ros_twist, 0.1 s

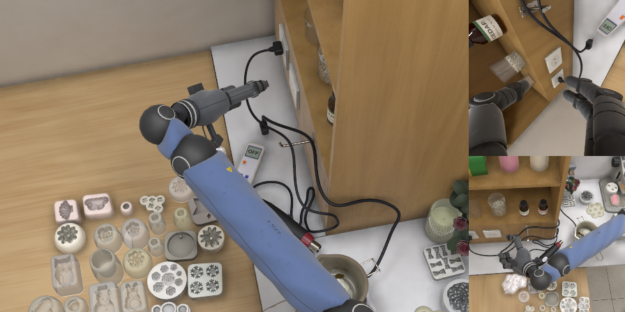R 993 -496 283, 50 -69 -52, 28 70 -66, 65, tips 0 -45 177, 15 43 178, -15 43 178. Camera 48 -400 1677, 49 -3 -87, -17 -98 -6

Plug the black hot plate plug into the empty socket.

twist: {linear: {x: 0.086, y: -0.022, z: -0.027}, angular: {x: 0.45, y: 0.50, z: -0.12}}
gripper: {position: 0.065}
thumb: {thumb_x: 0.000, thumb_y: 0.000, thumb_z: 0.000}
index: {index_x: 0.000, index_y: 0.000, index_z: 0.000}
middle: {middle_x: 0.000, middle_y: 0.000, middle_z: 0.000}
